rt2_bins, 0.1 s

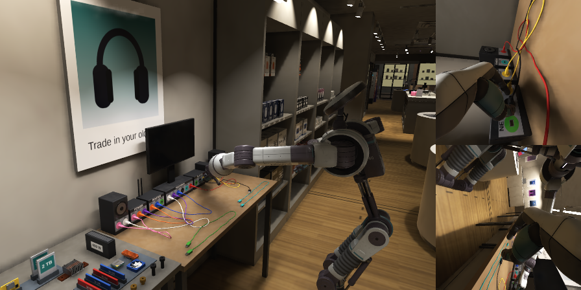R 418 -342 138, 61 44 -66, -50 86 12, 16, tips 21 33 153, 23 84 155, 9 54 92. L 1006 -1 58, 76 -5 -65, -7 99 -16, 17, tips 21 -31 153, 23 -82 154, 9 -55 87. Base. Camera -138 1760 835, 49 -84 -24, -86 -50 1

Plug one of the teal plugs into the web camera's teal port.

0 128 128 128 128 128 128 220 128 128 128 128 128 128 128 128 128 128 128 128 128 128 128 219 128 128 128 128 128 128 128 128 129 128 128 128
